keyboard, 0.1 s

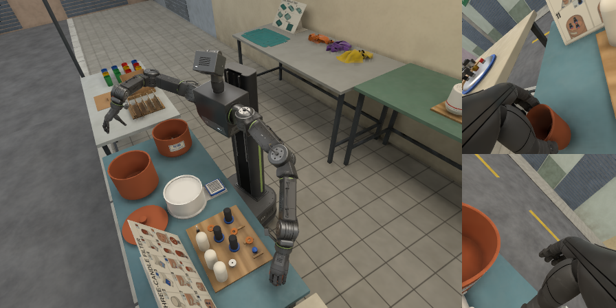R -729 825 1222, 0 100 1, -84 1 -55, 81, tips 12 -11 103, 18 88 104, 3 90 105, -11 91 102, -23 86 87. L 59 1075 483, 0 100 0, 41 0 91, 46, tips 13 -11 104, 18 -70 105, 3 -70 105, -10 -64 102, -23 -65 92. Base. Camera 1858, -7 66 75, 99 11 0

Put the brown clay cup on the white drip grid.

L> d5 r1 w21 e4 x15
